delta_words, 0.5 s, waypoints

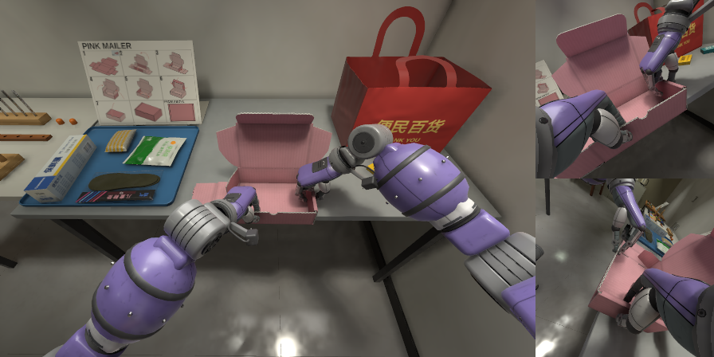R 118 468 339, 8 100 2, -99 8 15, 4, tips 16 34 123, 17 61 123, 6 45 65, -10 42 59. L -29 457 278, 27 95 12, -15 17 -98, 0, tips 16 -41 124, 17 -52 125, 6 -45 63, -10 -42 56. Base. Head 0 49. Camera 1264, 0 75 66, 100 0 0

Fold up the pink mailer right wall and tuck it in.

R left 17 up 58 away 4 tipnear 1 cw 1 tipleft 4 open 7t500497500i498507502m500499516r500499506 L right 1 away 1 tipaway 0t503468482i507534479m500500500r500500500 B500500500
